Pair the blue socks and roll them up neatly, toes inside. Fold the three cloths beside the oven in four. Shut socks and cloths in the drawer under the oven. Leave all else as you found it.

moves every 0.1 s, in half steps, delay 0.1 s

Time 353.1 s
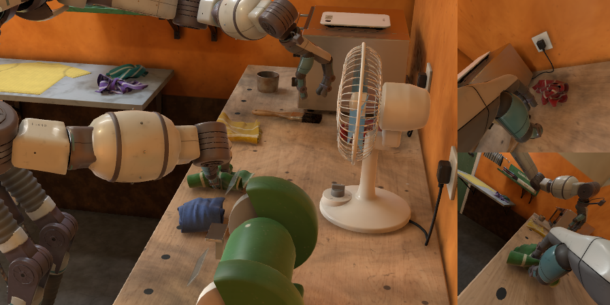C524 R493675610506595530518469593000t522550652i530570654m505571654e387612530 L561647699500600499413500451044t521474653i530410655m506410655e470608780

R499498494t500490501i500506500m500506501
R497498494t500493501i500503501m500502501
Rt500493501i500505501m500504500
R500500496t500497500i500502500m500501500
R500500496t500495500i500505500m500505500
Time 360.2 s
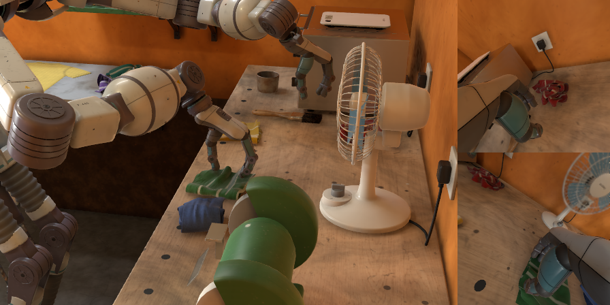C524 R501676631500600500595499470054t521520653i530595655m505595655e409615544 L561647699500600499413500451044t521474653i530410655m506410655e470608780

hold
R500500500t501500500
hold
R500502500
R500502500502500504500
R502502500503500506500t500499500i500502500m500502500
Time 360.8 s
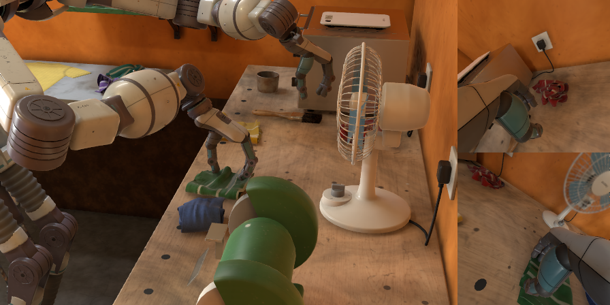C524 R501677631500600500595501470055t521520653i530595655m505596655e409616544 L561647699500600499413500451044t521474653i530410655m506410655e470608780

R500502500t500498501i500503500m501503500
R496502500i500502500
R494502501t501495500i500504500m501505500e500494498
R494502503t501497500i500502500m500502500
R494502503t500494500i500505500m500505500
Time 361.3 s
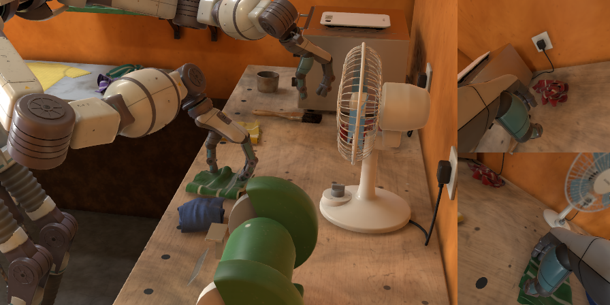C524 R501677631498600501595502470063t522516654i530599655m506600654e409615544 L561647699500600499413500451044t521474653i530410655m506410655e470607780

R494502503t500496500m500503500
R496502500t500493499i500506500m500506500
R496502500t500495499m500504500
R494502503500498500500t500494500i500507500m500507500
Rt500498500i500506499
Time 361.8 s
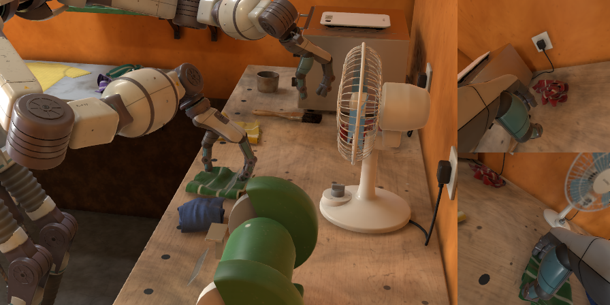C524 R499677631498600501595502470078t521509653i530607655m506607654e408615543 L561647699500600499413500451044t521474653i530410655m506410655e470608780

R498502500500500500500t500500501
Rt500502500i500502500
Ri500499500
Rt500505500i500495501m500499501
Rt500509500i500492501m500497500
Rt500511500i500491500m500496500
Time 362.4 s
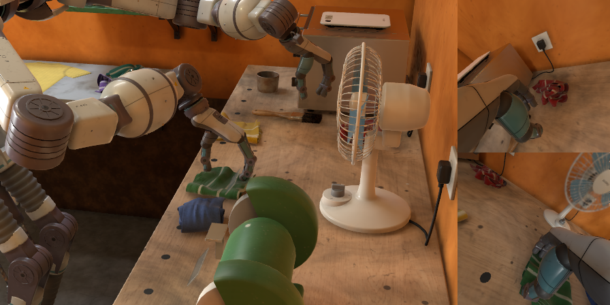C524 R499677631499600500595501470076t522511653i530608655m506609654e408615543 L561647699500600499413500451044t521474653i530410655m506410655e470608780

Rt500507500m500496500
Ri500496500m500496500
Rm500495500
Ri500498500
hold
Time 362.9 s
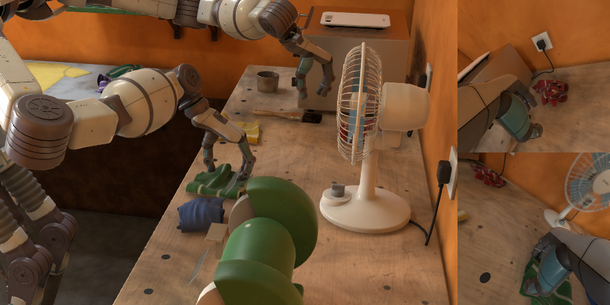C524 R499677631499600500595501470061t522520653i530600655m506603654e408615543 L561647699500600499413500451044t521474653i530410655m506410655e470608780

Rm500497500
Ri500499500
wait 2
R500490502500496500500
R502480502500494500500t500503499i500497500m500497500
R504468504500492500500t500507499i500495500m500496500
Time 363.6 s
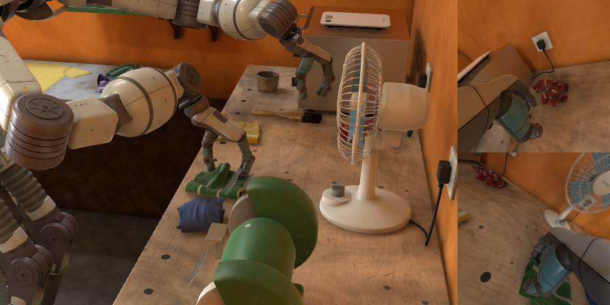C524 R499675632499600500596501472057t522521653i530597654m506599654e408614543 L561647699500600499413500451044t521474653i530410655m506410655e470608780

R509464507500488500500t500511499i500492500m500495500
R513462515500486500500t500496500i500501500m500499500
R518464519500488498500e518478504
R522468522500488498500
R517480517500490500500
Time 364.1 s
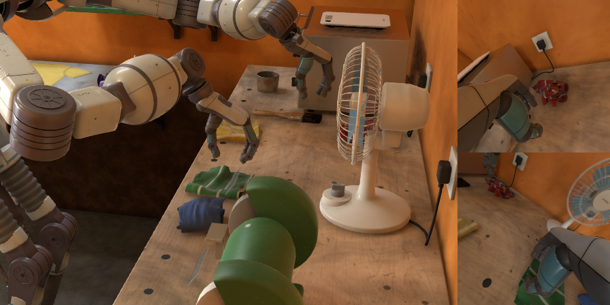C524 R503665636500600500599500484055t522520653i530596655m506596654e412609543 L561647699500600500413500451044t521474653i530410655m506410655e470608780

hold
hold
hold
R508494505500498500500t500503500i500497500m500497500 L492498505500504500500t500498500i500501500m500501500
R519486510t500505500i500495500m500496500 L487496513500510500500t501494499i500504499m500502499
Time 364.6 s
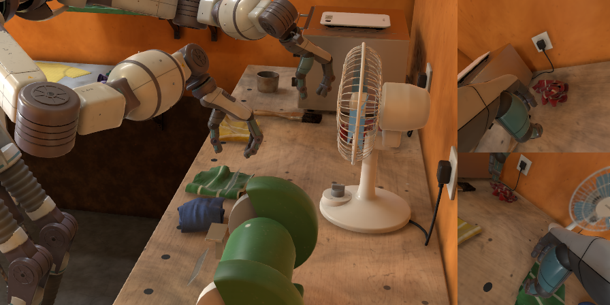C524 R504664637499600500599501486055t522520653i530595655m506596654e413609544 L560647699500600500412500452043t521474653i530410655m506410655e470608781

R527482514500498500500i500495500m500496500 L482494520500514500500t500497500i500502500m500502500
R529482516500496500500t500500501i500499500m499500500 L478494520500516500500t500498500i500501500m500501500
R534482517500496500500t500503500i500498500m500499500 L474494520500520500500t500495500i500503500m500502500
R538480517500496500500t499500500i500499500 L470494525500522500500t500501500i500501500m500501500
R542478523500494500500t500501500m500500501 L466494527498522500500
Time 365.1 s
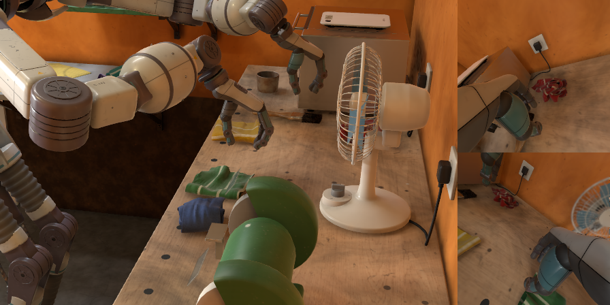C524 R513659641499600500599501489046t521525653i530590655m506592654e420607549 L554645705500600500405500468034t522468653i530414654m506413654e465607792

R546478524500494498500t500505500i500497500m500499500e532486525 L464496529498524502500
R549480528500494498500t500501500i500501500e537486531 L462496529500526502500
R553482530500494500500i500501500m500498500e537488533 L460498529500528500500
R555484531500494500500e539492539 L458500528498528500500
R559484533500494498500e538492541 L458500528498526502500
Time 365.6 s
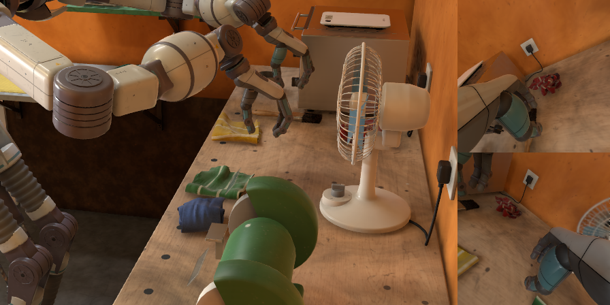C524 R527654649499600500600501495044t521526653i530590655m506591654e430604558 L543645713501600500400500492038t521471653i530414655m506413654e455606808

R561484537500494498500e538492543 L458500528500526502500
R561486537500494498500e540490547 L460500525500526500500
R562492539500492500500e538494549 L462504523498524500500
R564492539502492498500e536494551 L466504521498522502500
R566492539502492498500 L469504519498520502500
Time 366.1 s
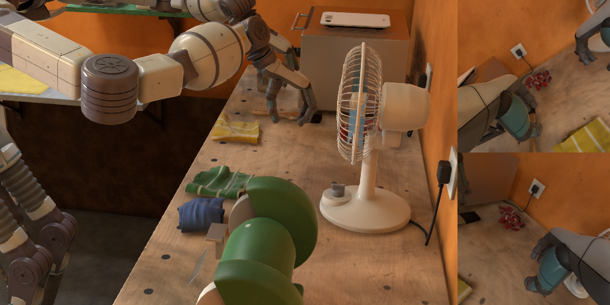C524 R544650659499600500600501502044t521526653i530590655m506590655e441601572 L533645719500600500401500516038t521471653i530414655m506413654e445603821

R564496539500492498500 L473506516500516500500
R564500541500494498500 L477506512500514500500
R564500541500494498500 L483504509498512502500
R562504539500494498500 L490502505
R559506537502494498500e527492560 L498500502500502500500
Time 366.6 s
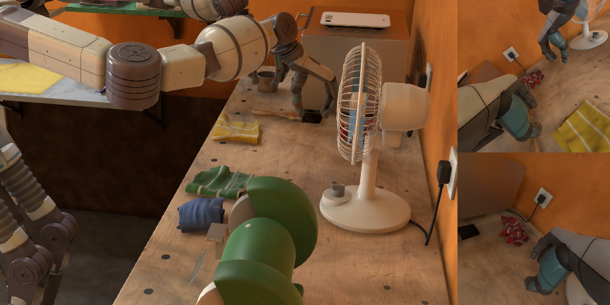C524 R561650670499600500600501509044t521526653i530590655m506590655e450600589 L527646722500600499404500527038t521471653i530414655m506413654e440602827

R555508535502494498500
R553508534500494496500
R549514532500494496500
R547514530500494498500
R543516528500494498500
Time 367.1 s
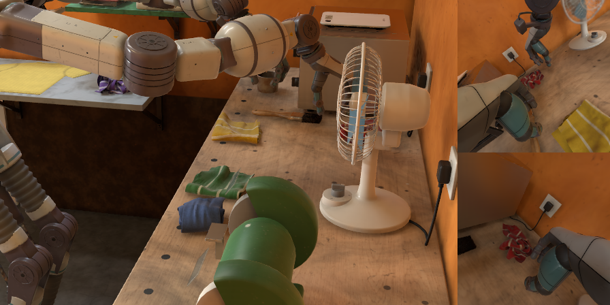C524 R576653680499600500599501515044t521526653i530590655m506590655e457599607 L527646722500600500404500528038t521471653i530414655m506413654e440602827

R540518527500496498500
R534520521500496498500
R530518518
R525518514500498498500
R519516512500498498500
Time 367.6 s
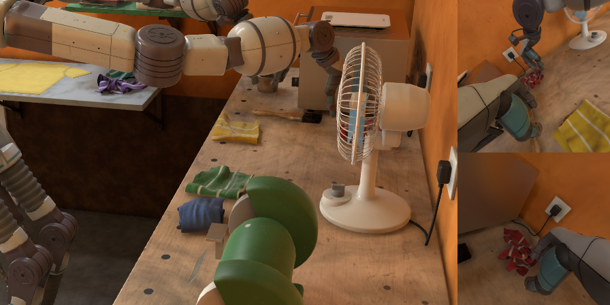C524 R584657685499600500598501518044t521526653i530590655m506590655e459599623 L527646722500600500404500528038t521471653i530414655m506413654e440602827

R511510507500498498500
hold
hold
hold
hold
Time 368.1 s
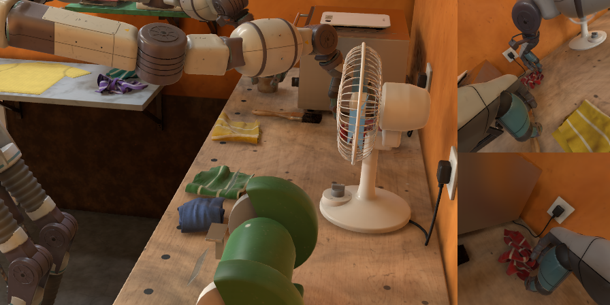C524 R586659686500600500598500519044t521526653i530590655m506590655e460600625 L527646722500600500404500528038t521471653i530414655m506413654e440602827

hold
R502508500500502500500t500503500i500497500m500496500
R502516500500504500500t500502500i500499500m500499500
R500524502500506500500t500506499i500496499m500498499e500504504
R500528502500508498500t500502500i500498500m500499500e500498502 Le500494502
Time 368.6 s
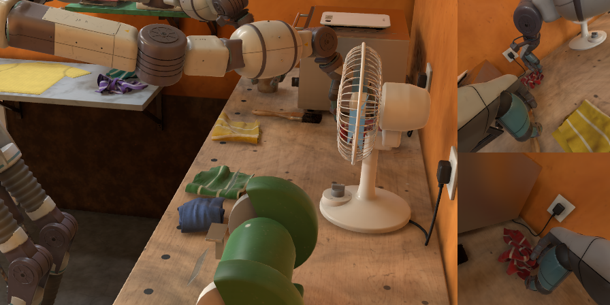C524 R586662686500600500599500516039t521528653i530588654m506588654e460600626 L527646722500600500404500528038t521471653i530414655m506413654e440602827

R502534500500508498500t500501500e500498504
R502534500500510498500t500505500i500497500m500497500e499504508
R500540502500510498500t500499500i501500500m499500500e497514512
R502538500500510498500i500501500e497516512
R502534500500510498500t500497500m500501500
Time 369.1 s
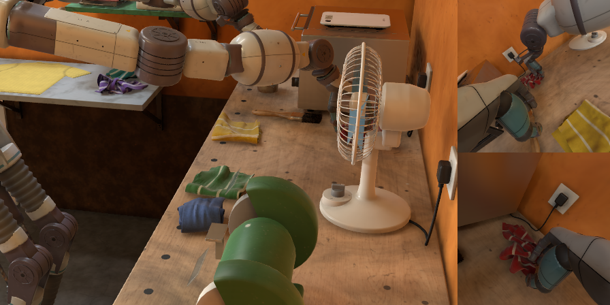C524 R586671686502600500600498508036t521530653i530586654m505587654e459602629 L527646722500600500404500528038t521471653i530414655m506413654e440601827

R500532500500508500500
R500524500500506500500
R500520500500504498500
R500512502500502498500
R500504500
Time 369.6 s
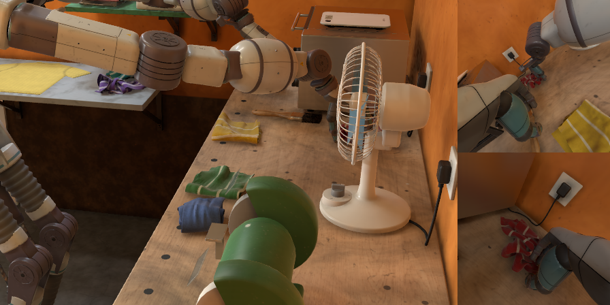C524 R587677686503600500600497502037t521529653i530587654m506587654e459605631 L527646722500600500404500528038t521471653i530414655m506413654e440601827

hold
hold
R502502500t500501500i500500501m500499500
R504502500t500504500i500496500m500496500
R504502500i500496500m500495500
R506502499t500504500i500495500m500495500
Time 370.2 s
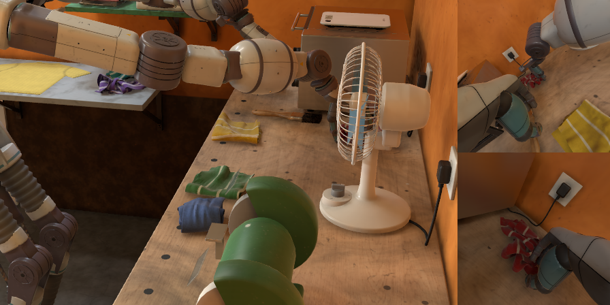C524 R587677686503600500600497502031t522532653i530584654m506584654e459605632 L527646722500600500404500528038t521471653i530414655m506413654e440601827

R506502499t500503500i500496500m500495500
R504502500t500503500i500496500m500495500
R504502500t500503500i500495500m500496500
R506502499t500503500i500495500m500496500
R506502499t500503500i500495500m500496500
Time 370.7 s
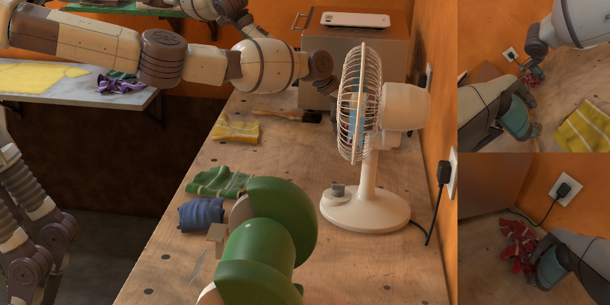C524 R588677686503600500600497502020t522536653i530577655m506576654e459605635 L527646722500600500404500528038t521471653i530414655m506413654e440601827

R504502500t500505500i500495500m500495500
R504502500i500495500m500496500
R506502499t500504500i500495500m500496500
R506502499t499504500i500494500m500495500
R504502500i500494500m500495500
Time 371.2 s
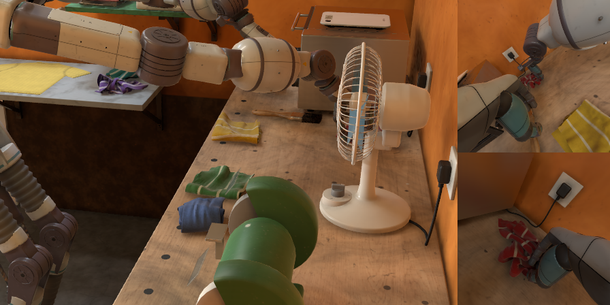C524 R590677686503600500600497502007t522542653i530570655m506569655e459605638 L527646722500600500404500528038t521471653i530414655m506413654e440601827

R502502500t500504500i500494500m500495500
Rt500504500i500493499m500495500
Rt500505500i500494499m500495500
Rt500505500m500495500
Rt500506500
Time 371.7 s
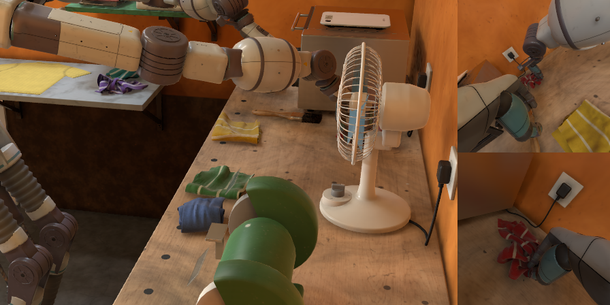C524 R590677686503600500600497502000t521546654i530562655m506563655e459604638 L527646722500600500404500528038t521471653i530414655m506413654e440601827

Rt500507499
Rt500508499
Rt501507498i500496499m500497498
Rt501511497i500493498m500495498
R500498500t502515495i499491497m501494497
R500488498500502502500
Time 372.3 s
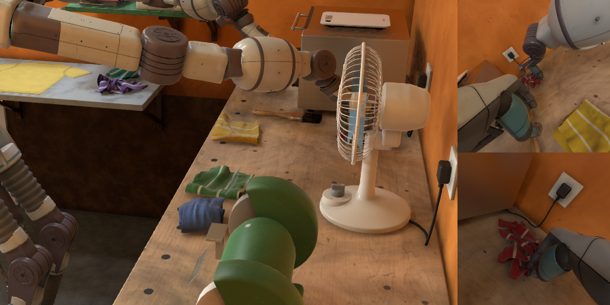C524 R590677686503600500600497502000t521549654i530561654m505562655e459604638 L527646722500600500404500528038t521471653i530414655m506413654e440601827

R500480498
R498474500500500502500
R496474498
R496474498500500502500
R498478498
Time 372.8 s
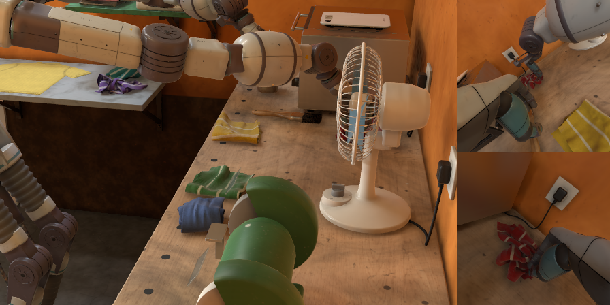C524 R589671686501600500600499502000t520550654i529562655m506559654e460601635 L527646722500600499404500528038t521471653i530414655m506413654e440601827

R500482498500500502500
R500490498t501501499i501502500m500505500
hold
hold
Rt502509498i499496498m500499499
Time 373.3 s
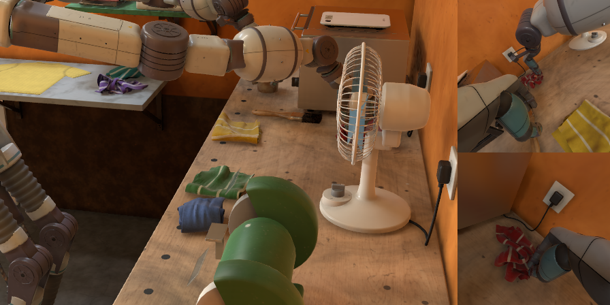C524 R589668685500600500600500502000t520550653i530564655m506563654e460600634 L527646722500600500404500528038t521471653i530414655m506413654e440601827

R500500502t502507498i499496498m500499499
R500496504t502503499i500499499m500501500
R501492506500502500500t501500500i500500499
R499488506500506500500t501495500i500505500m500506500
R499488510500508500500t501497500i500502500m500503500
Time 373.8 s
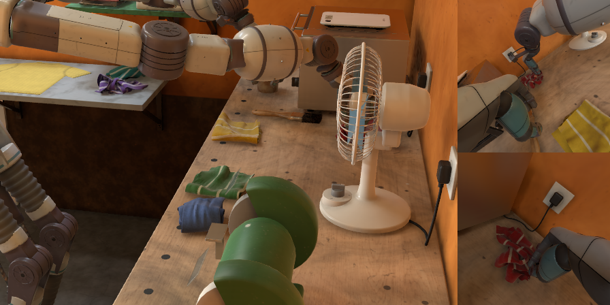C524 R589667686500600500600500500000t520551653i530566654m506565654e460600635 L527646722500600500404500528038t521471653i530414655m506413654e440601827

R499488514500508498500t501495500i500505500m500505500
R500492518500506498500i500502500
R501504516500508498500t500495500i500505500m500506500
R501518514500510498500t500498500i500502500m500503500
R499526512500510498500t500495500i500505500m500505500e500502522
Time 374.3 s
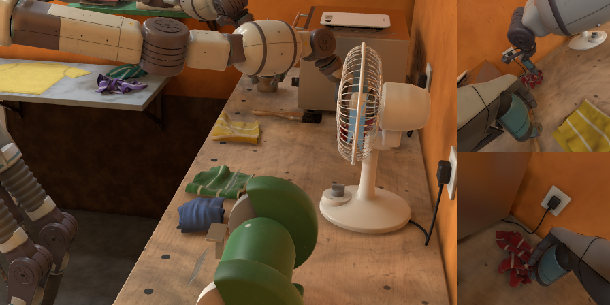C524 R589666690502600500600498493008t521544653i530572654m506573654e460599639 L527646722500600500404500528038t521471653i530414655m506413654e440601827

R499526508500508498500t500497500i500503500m500502500e500502518
R500524504500508498500t500495500i500505500m500505500e498508520
R498526504500510498500t500493500i500507500m500507500e498514520
R500526502498510498500t501490501i500510501m500509501e498512520
R500522502498508498500e498510518
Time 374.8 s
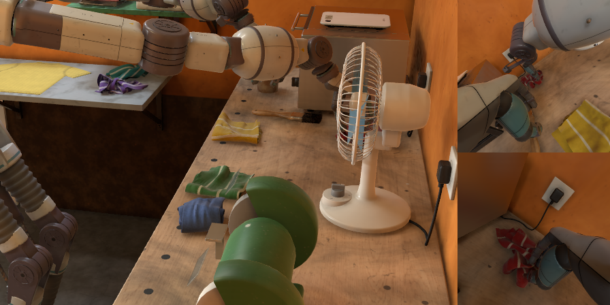C524 R589673692503600500599497484023t521536653i530580654m506580654e459601645 L527646722500600500404500528038t521471653i530414655m506413654e440601827

R500520502500506500500t500496500i500504500
R500516500500506500500
R498516500500506498500
R500514500500504498500m500501500
R500508500500502500500
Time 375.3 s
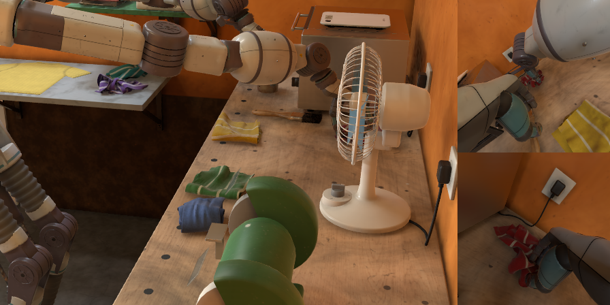C524 R589677692505600499598495478034t521531653i530585654m506585655e459603648 L527646722500600500404500528038t521471653i530414655m506413654e440601827

R500508500
hold
Rt501500500
hold
R500508500497500494500i500500501m500501500
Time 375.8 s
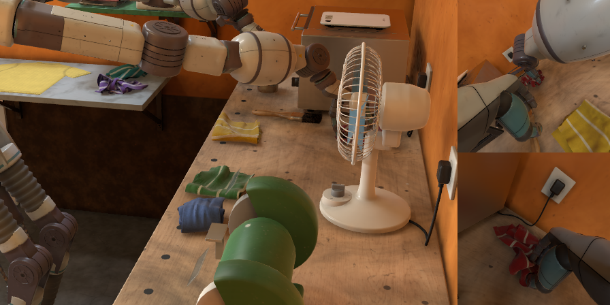C524 R589677692504600499597496478034t521531653i530585654m506585654e458603649 L527646722500600500404500528038t521471653i530414655m506413654e440601827

R496508500497500488500t501501500m500499500
R494510499497500490500t501502500i500499500
R496510500500500496500t501507499i500495498m500497499
R498510500t501512498i500492498m500496499
R498510502t501512498i500492498m500496499
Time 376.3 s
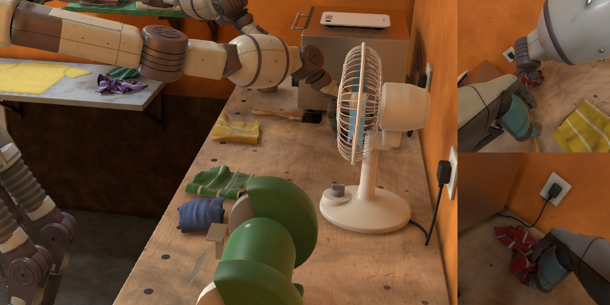C524 R588677692510599498597490478027t521535652i530582654m506583654e459604641 L527646722500600500404500528038t521471653i530414655m506413654e440601827

R498508500t501509498m500496499
R496506500t501505499i500496499m500496499
R496504500t500503500i500497500
R494504501t500503500i500497500m500497500
R494504501i500497500
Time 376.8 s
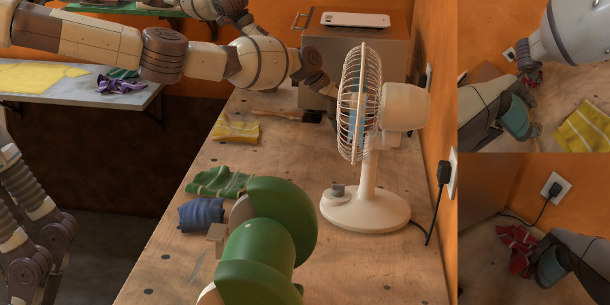C524 R587678693510599498597489478009t522547650i530575653m506577653e459605639 L527646722500600500404500528038t521471653i530414655m506413654e440601827

R496504500t500503499i500496499m500497500
R496504500t500503499i500496499m500497500
R494504501
R494504501t500502500i500497500m500498500
R496504500t500503500
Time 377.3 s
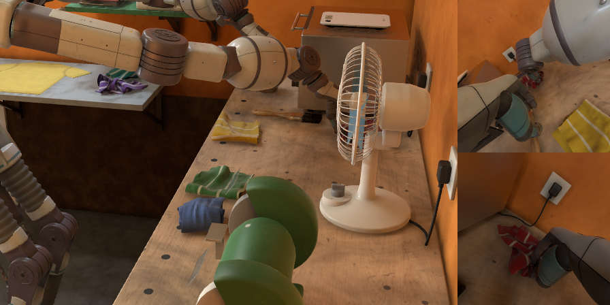C524 R586678693511599498597489477003t522550650i530572652m506574653e459605637 L527646722500600499404500528038t521471653i530414655m506413654e440601827

Ri500496500m500498500
R498504502t500504499i499495499m500497499
Rt500504499
Rt500505499i500495499m500497500
hold
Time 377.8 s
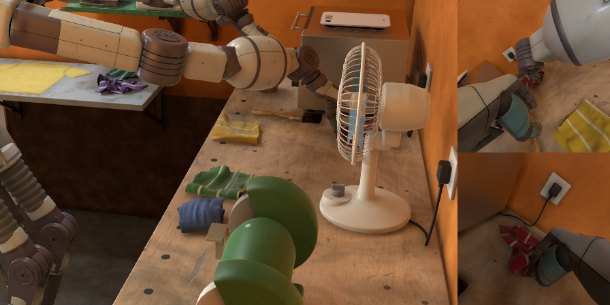C524 R586677693511599498597489477000t522550651i530571653m506571653e459605637 L527646722500600500404500528038t521471653i530414655m506413654e440601827

Ri500494498m500497499
Rt500506498m500497499
Ri500494498m500497499
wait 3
R498498498
R496488498500498502500
R496480496
R496474494500498502500
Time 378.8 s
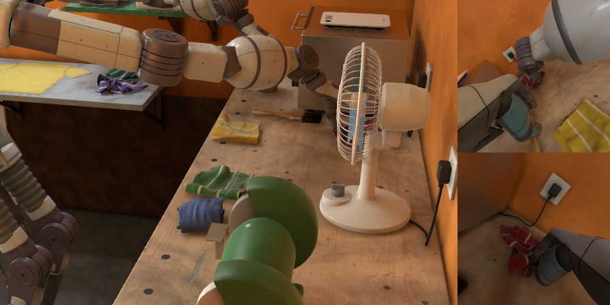C524 R585675693510599498597490478000t522551651i530570653m506569653e459604635 L527646722500600499404500528038t521471653i530414655m506413654e440601827

R494474495t501506498e504480482
R494472497500498502500i499494498m500499500
R494468495500498502500
R491468493500498504500
R491466491t501507498
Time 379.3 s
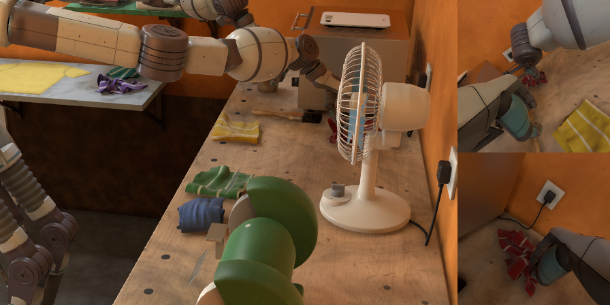C524 R583668691509600498597491480000t522551651i529570653m506569653e460599629 L527646722500600499404500528038t521471653i530414655m506413654e440601827

R489464491500496502500
R489462489500496502500
R487460489m500499500
R485462487500498504500i500493498e501476468
R485462487e501474470
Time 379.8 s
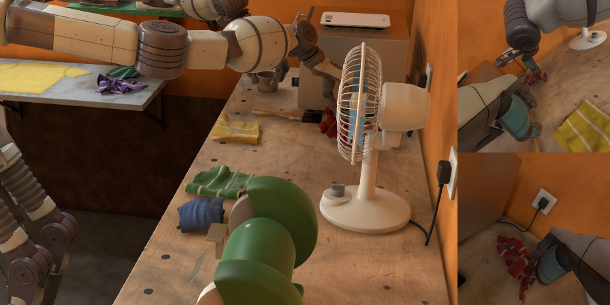C524 R580658688507600498598493482000t522551651i529570653m506568653e460595620 L527646722500600499404500528038t521471653i530414655m506413654e440601827

R485462485500498504500m500499499
R483464485502496504500t501507498
R481470484502496504500m500499500
R481468484500498504500m500499500
R479470484500498504500
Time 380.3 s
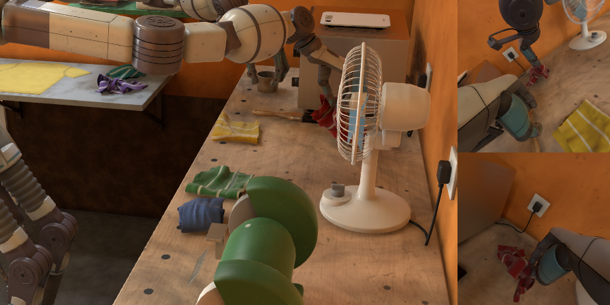C524 R575648685505600500599495485000t522551651i530570654m506568653e459590611 L527646722500600499404500528038t521471653i530414655m506413654e440601827

R479472484t501508498i500492498
R476476480500498502500m500499500
R476476482500496502500
R476478480500496504500t501509497i500491497m500498500e493482468
R476478482
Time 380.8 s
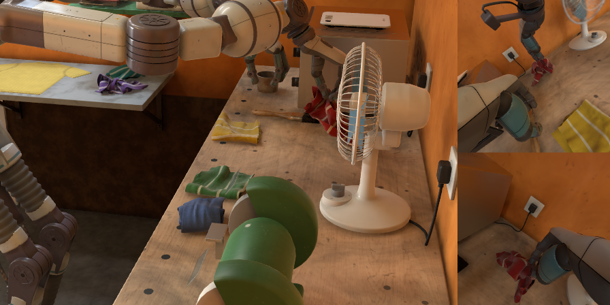C524 R569641680503600500599497487000t522551652i530570654m506567653e457587601 L527646722500600499404500528038t521471653i530414655m506413654e440601827

R479480484500498502500i499491497m500498499
R477486486500498504500m500498499
R481486484
R481488486500498502500
R481490488500498502500t502510497
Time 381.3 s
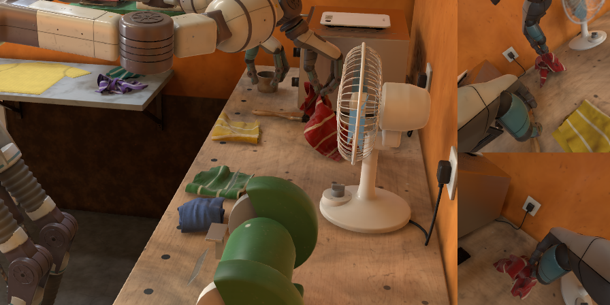C524 R563636675501600500599499489000t521551652i530570655m506565653e455585594 L527646722500600499404500528038t521471653i530414655m506413654e440601827

R485490487
R491494493
Ri500490497
hold
Rm500498500
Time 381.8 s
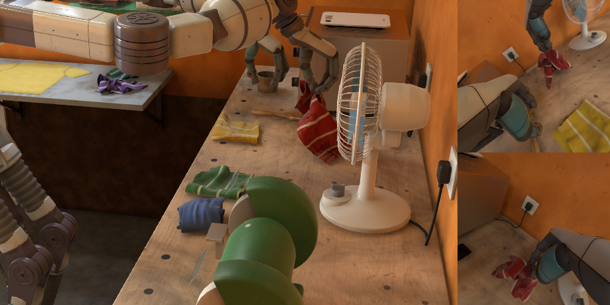C524 R560635673500600500599500489000t521551652i530570655m506565653e454584591 L527646722500600499404500528038t521471653i530414655m506413654e440601827

hold
Rt502511496i499490496
hold
hold
hold
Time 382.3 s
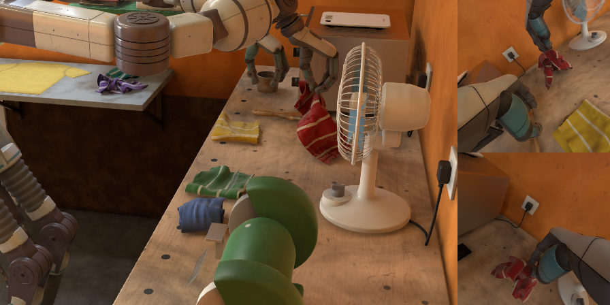C524 R560635673500600500599500489000t521551652i530570655m506564653e454584591 L527646722500600500404500528038t521471653i530414655m506413654e440601827

hold
hold
hold
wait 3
R494506501500498500500
R488514501
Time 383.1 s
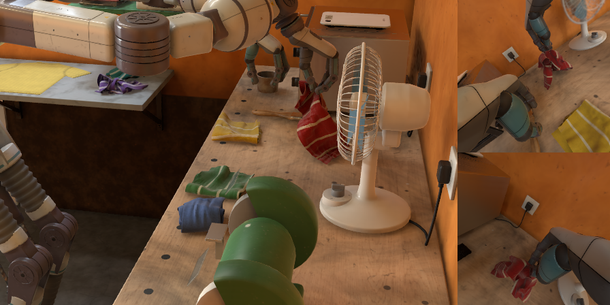C524 R560635673500600500599500489000t521551652i530570655m506564653e454584591 L527646722500600500404500528038t521471653i530414655m506413654e440601827

R486518499500498498500
R484520499
R482522500500500496500e493508485
R482522502500498496500e493508485
R480524500500498496500e491512483
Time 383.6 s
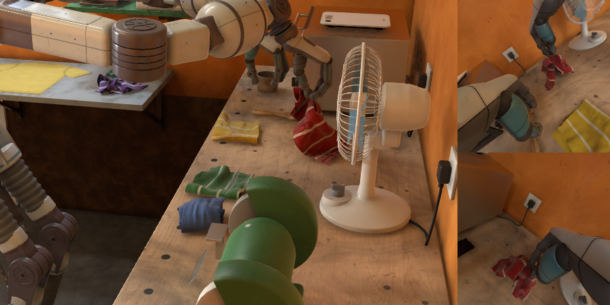C524 R556640673503600500600497491000t521551652i530570655m506564653e452587587 L527646722500600499404500528038t521471653i530414655m506413654e440601827

R478528498e488518481
R476528498502498498500e488516481
R476530498500498496500e488516479
R476530498500498496500e488516479
R474534498500496496500
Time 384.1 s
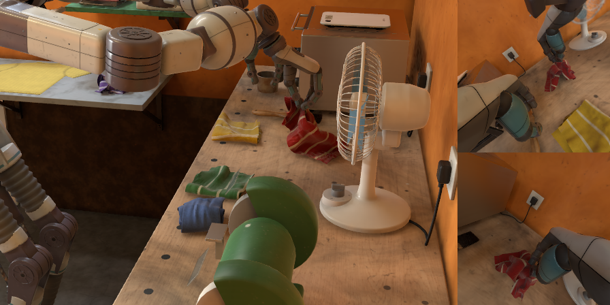C524 R549648673506600500600494493000t521551652i530570655m506564653e449592582 L527646722500600499404500528038t521471653i530414655m506413654e440601827

R474530496
R471532494500498496500
R472532496500498496500
R474530496500498496500
R474528496500498496500
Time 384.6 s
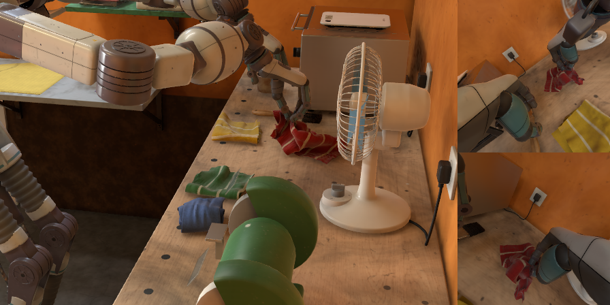C524 R542656672510599499599490495000t521551652i530570655m506564653e445598576 L527646722500600499404500528038t521471653i530414655m506413654e440601827

R472526496500498496500e484512481
R472524496500498496500e484510481
R473524494500498496500e484512481
R474524496e487516483
R476518496502498498500e489512485
